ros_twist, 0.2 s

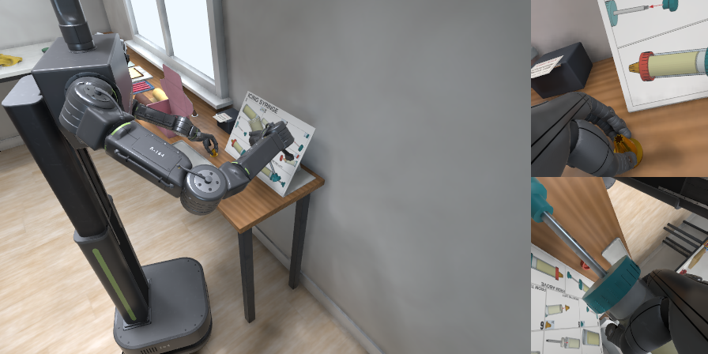R 529 -40 1129, 46 82 -34, -84 28 -47, 0, tips 13 31 101, 17 47 103, 4 35 98, -10 41 100, -23 54 91. L 372 291 881, 24 -25 -94, -71 -71 1, 15, tips 13 -26 104, 20 -52 105, 5 -55 105, -8 -33 52, -18 -33 47. Base. Camera 283 -918 1725, 21 74 -64, 96 -27 0

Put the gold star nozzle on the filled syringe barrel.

right_twist: {linear: {x: 0.000, y: 0.000, z: 0.000}, angular: {x: 0.00, y: 0.00, z: 0.00}}
right_gripper: {position: 0.000}
right_thumb: {thumb_x: 0.000, thumb_y: 0.000, thumb_z: 0.000}
right_index: {index_x: 0.000, index_y: 0.000, index_z: 0.000}
right_middle: {middle_x: 0.000, middle_y: 0.000, middle_z: 0.000}
right_ring: {ring_x: 0.000, ring_y: 0.000, ring_z: 0.000}
right_little: {little_x: 0.000, little_y: 0.000, little_z: 0.000}
left_twist: {linear: {x: 0.000, y: -0.001, z: 0.009}, angular: {x: 0.00, y: 0.00, z: 0.00}}
left_gripper: {position: 0.001}
left_thumb: {thumb_x: 0.000, thumb_y: 0.000, thumb_z: 0.000}
left_index: {index_x: 0.000, index_y: 0.000, index_z: 0.000}
left_middle: {middle_x: 0.000, middle_y: 0.000, middle_z: 0.000}
left_ring: {ring_x: 0.000, ring_y: 0.000, ring_z: -0.007}
left_little: {little_x: 0.004, little_y: -0.005, little_z: -0.006}
cmd_vel: {linear: {x: 0.000, y: 0.000}, angular: {z: 0.00}}
